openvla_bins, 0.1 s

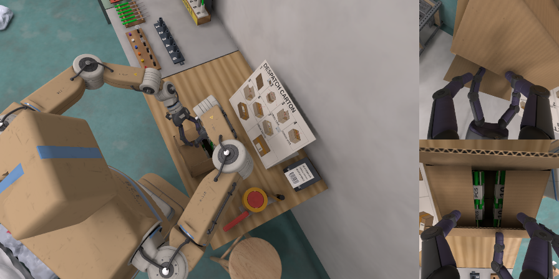R 1 2 1035, -4 35 94, -90 39 -18, 104, tips 0 -61 146, 0 60 147. L -62 -7 1025, 47 76 45, 47 -65 60, 59, tips 0 38 146, 0 -38 146. Base. Camera 1133, 4 -35 -94

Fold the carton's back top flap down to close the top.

135 127 117 133 127 129 217 128 128 128 128 128 128 128 128 128 128 128 128 122 128 128 128 128 128 128 128 128 128
